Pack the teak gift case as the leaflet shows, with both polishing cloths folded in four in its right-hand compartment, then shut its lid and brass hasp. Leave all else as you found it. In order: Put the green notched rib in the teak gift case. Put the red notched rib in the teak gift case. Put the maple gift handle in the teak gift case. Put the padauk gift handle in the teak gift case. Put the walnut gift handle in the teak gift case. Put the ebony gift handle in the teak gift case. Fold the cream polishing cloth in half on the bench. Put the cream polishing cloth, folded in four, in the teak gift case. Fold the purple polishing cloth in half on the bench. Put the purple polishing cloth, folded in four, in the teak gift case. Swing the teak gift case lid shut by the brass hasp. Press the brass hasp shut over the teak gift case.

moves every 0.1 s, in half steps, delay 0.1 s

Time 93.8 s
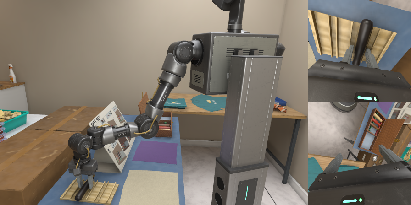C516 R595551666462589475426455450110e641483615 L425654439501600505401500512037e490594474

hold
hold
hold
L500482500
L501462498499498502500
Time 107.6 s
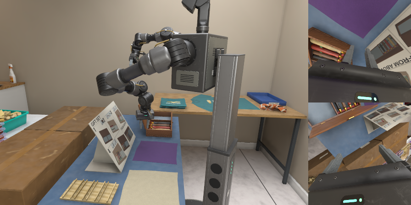C516 R456552653488589456477455414110e524483646 L483632557493596527403500476034e440550502

L504498501 B500501511
B500501519
R495500497 B500501527
R493500495 B500501534
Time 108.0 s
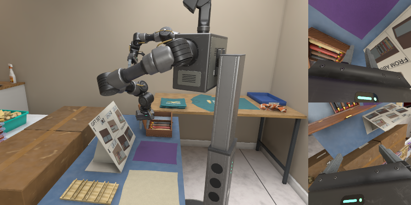C516 R451551649490589456481454413110e520483645 L482632554492596527404500472034e441550498

B500501542
B499501548
R502498498 L502498498 B499501554
B500501559
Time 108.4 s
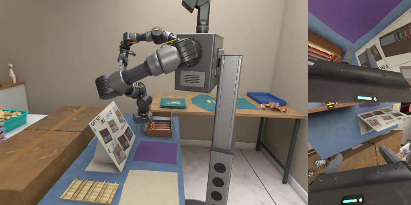C516 R435551632496589455492454411110e506483637 L479632542488596526409500460034e445550482

L500500498 B500501565
B500501569
R498500496 B500501574
B499501578
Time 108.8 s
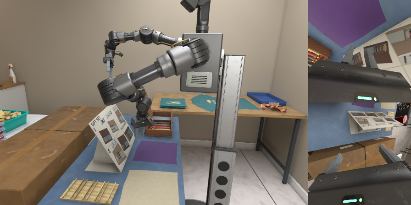C516 R416551603505589455510454412110e485483623 L477632523484596523418500442034e454549459

B499501580
B499501582
B499501584
L501500498 B499501585
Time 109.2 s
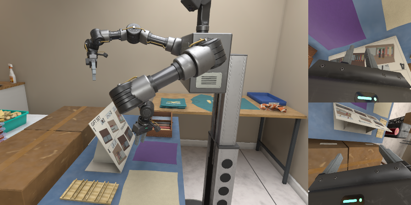C516 R403551568514589457528454415110e464483599 L479632503479596519432500427034e473549433

R500500500 B499501585
B499501584
B499501584
B499501582
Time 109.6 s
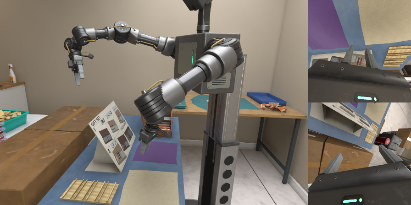C516 R397551519526589462551454427110e448483569 L488632477475596512455500410034e499550410

B499501580
B499501574
B499501571
B499501567
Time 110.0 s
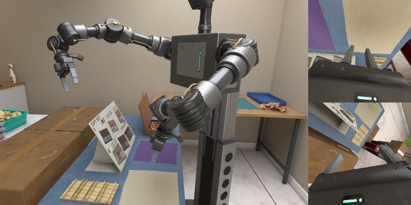C516 R402551478534589469566455440110e441483539 L501632459472596506477500403034e527550396

B499501560
B499501554
L499500503 B499501550
R498500504 B499501543
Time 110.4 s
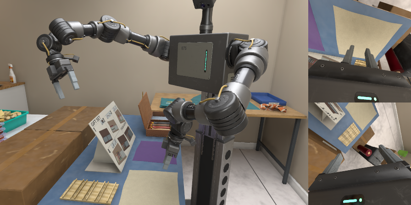C516 R413551449538589476576455453110e440483514 L513632447472596501495500400034e551550390

L498500501 B499502535
B499502528
R499500503 B499502520
L499498503 B499502513
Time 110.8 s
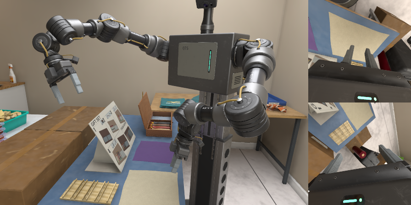C516 R421551434541589480580455461110e442483500 L521632442472596499505500400034e566550389

R498498505
hold
R499500503 L498500501
hold
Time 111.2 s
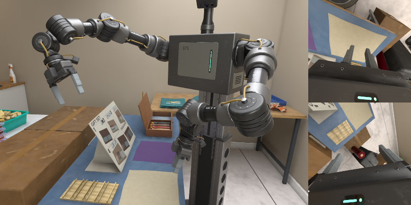C516 R422551432541589480581455462110e442483497 L522632441472596498506500400034e569550389

hold
hold
R516498513499494503500 L501502502500504500500 B500500500
R533498527498488505500 L500506504499508498500
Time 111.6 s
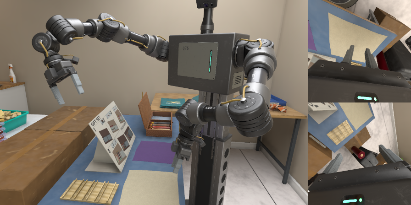C516 R422551433541589480581455462110e442483498 L522632441472596498506500400034e568550389

R551496543497480508500 L501512506500514496500
R564494557496474511500 L502516510500518496500
R573490562495468513500 L502528510500514496500
R575492563494466516460e480464574 L502538506499510498500
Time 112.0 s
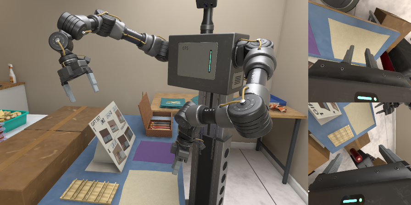C516 R433551442537591484588460477110e435476511 L522635443474597501495500400034e568551389

R580496564495468513460e484468568 L501538502500506500500
R584500564495470513460e487476560 L502530499
R579506562495468513460e493482544 L499516498
R569516560497466512460e497486529 L500508500
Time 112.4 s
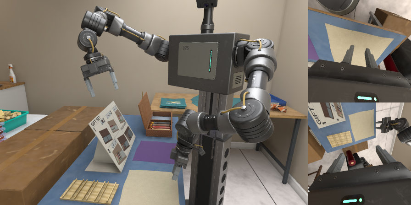C516 R450550455530595488595470500086e431470526 L522643443475597502492500400034e571555391

R560524553498464512460
R554532544499464513471
R546538537498464516500
R539544531498466516500
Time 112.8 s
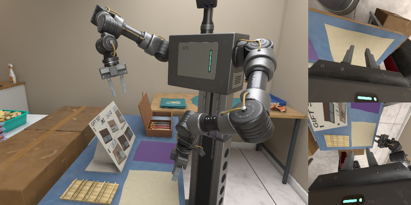C516 R463556466522597493595480526035e431468529 L522643443475597502492500400034e571556391

R531550526498466516500
R525556522499466518500
R520560515499466518500e514512451
R515564509499466518500e516518445
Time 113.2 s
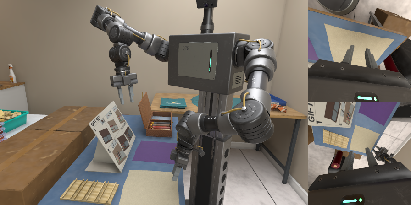C516 R469567471511599496587493549035e433470523 L522643443475597502492500400034e571556391

R512570503498466516500e511532445
R510572498497464514500e509542446
R507574491496464511500e508550449
R504580485498464510500
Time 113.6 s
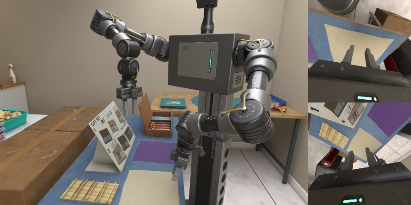C516 R471582471501600496571502570035e435476511 L522643443475597502492500400034e571556391

R501586478497464508500
R500590470498462505500e501586462
R496596460501464502500e498598470
R492598456503466501500e508598468
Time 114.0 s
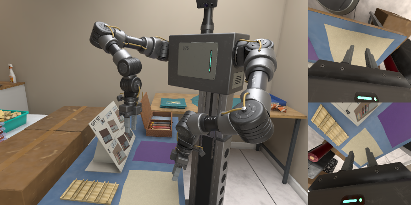C516 R472601466498600495549506587035e436491501 L522643443475597502492500400034e571556391

R490598452503464501500e512600471
R492592451504464498500e518588475
R489590450504466498500e524584474
R488586453504470498500e530582474
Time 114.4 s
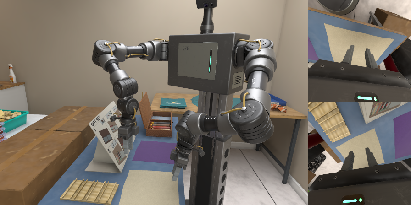C516 R470622456500600498525502597035e439511495 L522643443475597502492500400034e571556391

R492582460502476499500e532578478
R493576468501482502500e532578484
R497562482501490502500
R499542494500496500500
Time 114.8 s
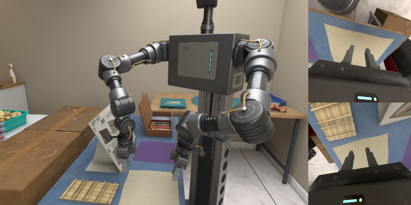C516 R468637449500600500510500600035e446529490 L522643443475597502492500400034e571556391

R499522498
R500510500
R500504500
hold
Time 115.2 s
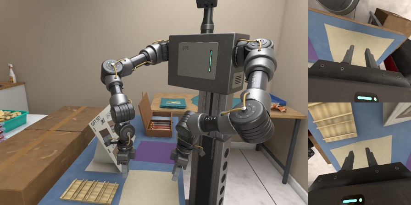C516 R468644448500600500508500600035e448534490 L522643443475597502492500400034e571556391

hold
hold
R502512499 L503512501
R504526498 L505526502
R506538499500498500500 L507538501500498500500
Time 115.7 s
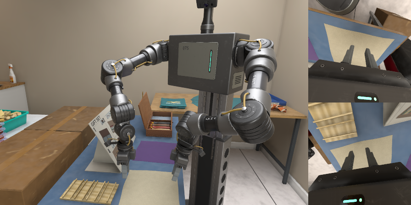C516 R468644447500600500508500600035e449535490 L522644443475597502492500400034e572556391

R506542498 L507542501
R506542498e516544506 L504542500500498500500
R504540498 L504540500
R501536502 L501534502e504514509
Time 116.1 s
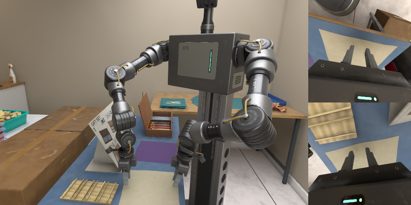C516 R469653447500600500507500600035e452542489 L524652443475597502493500400034e575562393

R500528500498498501500 L501528502
R500514500 L500516500
R500504500
hold
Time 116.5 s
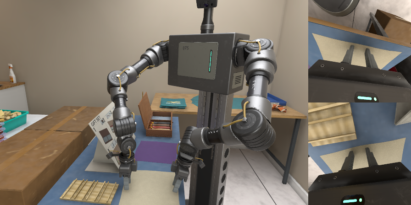C516 R469658447500600500506500600035e455547490 L524658444475597501493500400034e576564395

R500504500500500500490 L500504500500500500490
R500504500500500500490 L500504500500500500490
R500504500500500500490 L500504500500500500490
R500504500499502498490 L502504499500500500490
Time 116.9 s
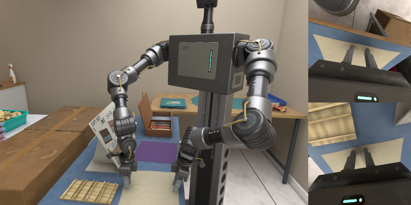C516 R470658447499600500506500600025e455547490 L524658444475597502493500400026e576564395

R500504500499502498490 L502504499499500498490
R497504499500500500492 L502504499499500498490
R497504499500500500492 L499504498500500500492
L499504498500500500493
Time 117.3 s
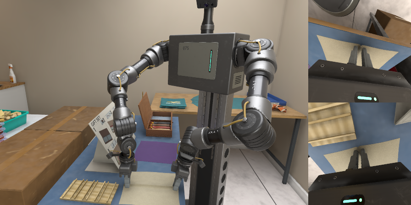C516 R470658447500600500507500600009e455547490 L524658444475597501493500400014e576564395

R500504500500500500495
L500504500500500500495
hold
hold
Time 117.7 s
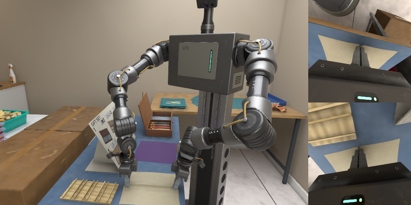C516 R470658447500600500506500600002e455547490 L524658444475597501493500400002e576564395

R500500500 L500500500
R500486500501500497500 L500486500
R497468499500500496500 L500466500501500502500
R498442501500500496500 L500442500502500504500
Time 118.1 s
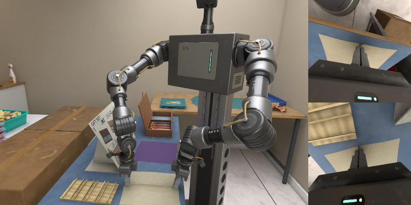C516 R469657447501600500506500600002e454546490 L524656444475597502493500400002e576564394

R501424502500500496500 L500424500500500504500e492460475
R500406500499500494500 L500408500501500506500e484448472
R499400494499500492500 L499402494501500506500e483440470
R497404473501500491500 L498406470501500506500
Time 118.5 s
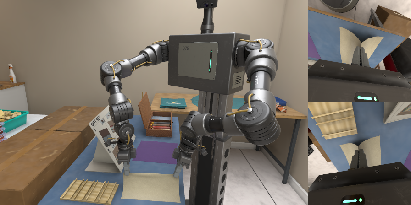C516 R469640447504600499506501600002e447536492 L524639443470595502493500400002e575556390

R498420449501500493500 L497420447500500504500
R497446427500500496500 L498446429500500504500
R496470421501500497500 L497472423
R498484434 L498486434501500502500
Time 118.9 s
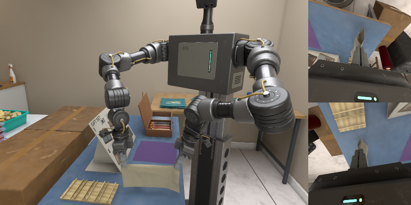C516 R469625436509600499506500600002e447525488 L523624432467594502493500400002e579544382

R497490453 L495490454501500502500
R497496477497500499500 L497494477
hold
hold
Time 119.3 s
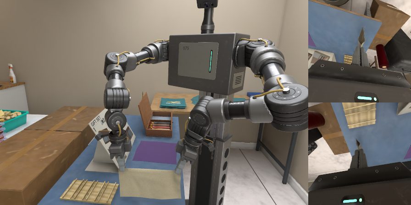C516 R468623427510600500506500600002e455525481 L523623423466594503493500400002e587540378

hold
hold
hold
hold
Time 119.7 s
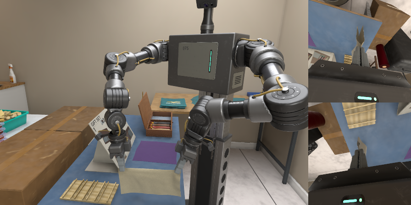C516 R468623427510599499506500600002e454525482 L522623423466594502493500400002e587540378

hold
hold
hold
hold
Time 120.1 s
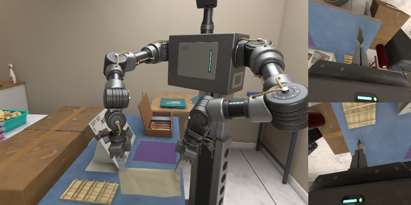C516 R468623427510599499506500600002e454525481 L522623424466594502493500400002e587540378

hold
hold
hold
hold
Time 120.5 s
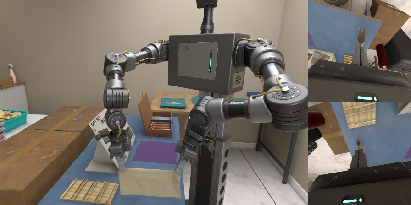C516 R468623427510599499506500600002e454525481 L522623424466594502493500400002e587540378

hold
hold
hold
hold
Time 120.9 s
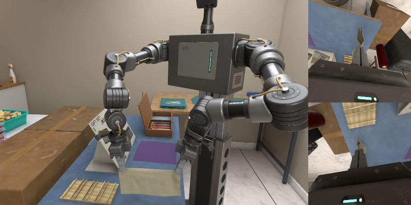C516 R468623427510599499506500600002e454525482 L522623424466594502493500400002e587540378

hold
hold
hold
hold
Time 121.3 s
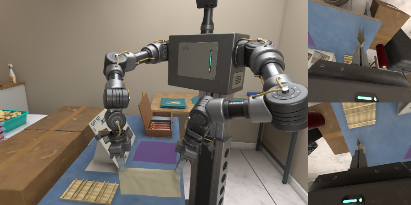C516 R468623427510599499506500600002e454525482 L522623424466594502493500400002e587540378

hold
hold
hold
R499512509 L501514508
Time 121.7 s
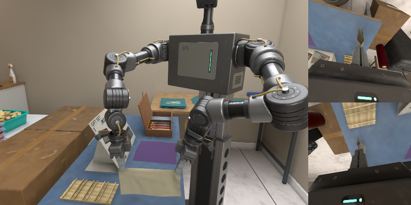C516 R468623427510599499506500600002e454525482 L522623424466594502493500400002e587540378

R501528517 L501530517
R502544530501500502500 L502544530e487532516
R501552539 L501552539499500498500
R502558551500500504500 L504558550498500496500
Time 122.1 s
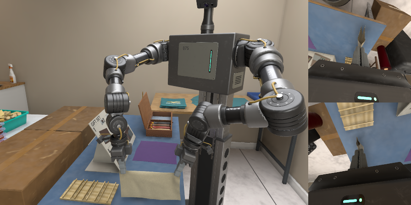C516 R469630432509600500506500600002e453528483 L523630428466594502493500400002e586544380

R503556558500502504500e478528529 L503556558500500496500
R504554559501502506500 L504552559499500494500
R504552559501500506500 L506552559499500494500
R503552558501498506500 L505552557499500494500
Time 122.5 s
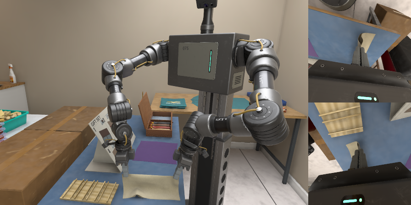C516 R469641442506600499507500600002e449535489 L523640438469595502493500400002e579555387

R505550557501500506500 L505550557499500494500
R503548553501500506500 L504546555499500494500
R503546553500500504500 L505544552500500496500
R503534542 L503536542e481526532
